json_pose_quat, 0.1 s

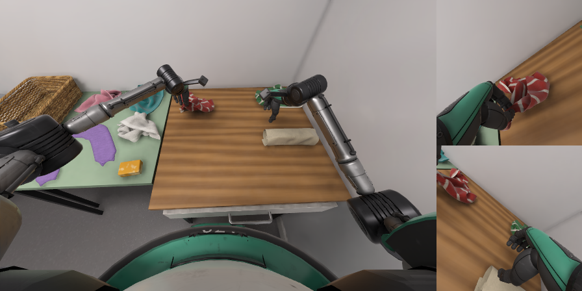R 548 -207 935, 6 1 -100, 100 7 6, 52, tips 15 13 125, 21 80 125, 4 80 125, -13 80 122, -27 83 110. L 643 143 907, 6 0 -100, -99 -10 -6, 0, tips 15 -43 122, 16 -58 125, 4 -55 125, -12 -50 121, -28 -52 109. Base. Head 0 52. Camera 104 0 1348, 57 0 -82, 0 -100 0
{"right": {"position": [0.548, -0.207, 0.935], "rotation": [0.018, 0.683, 0.730, 0.023], "gripper": 0.052, "thumb": [0.015, 0.013, 0.125], "index": [0.021, 0.080, 0.125], "middle": [0.004, 0.080, 0.125], "ring": [-0.013, 0.080, 0.122], "little": [-0.027, 0.083, 0.110]}, "left": {"position": [0.643, 0.143, 0.907], "rotation": [0.018, -0.743, 0.669, -0.021], "gripper": 0.000, "thumb": [0.015, -0.043, 0.122], "index": [0.016, -0.058, 0.125], "middle": [0.004, -0.055, 0.125], "ring": [-0.012, -0.050, 0.121], "little": [-0.028, -0.052, 0.109]}, "base": [0.000, 0.000, 0.000], "head": [-0.001, 0.899]}

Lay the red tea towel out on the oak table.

{"right": {"position": [0.548, -0.206, 0.937], "rotation": [0.010, 0.687, 0.726, 0.032], "middle": [0.004, 0.081, 0.125], "ring": [-0.012, 0.080, 0.122]}, "left": {"position": [0.642, 0.141, 0.913], "thumb": [0.020, -0.071, 0.107], "index": [0.020, -0.036, 0.116], "middle": [0.005, -0.046, 0.121]}}
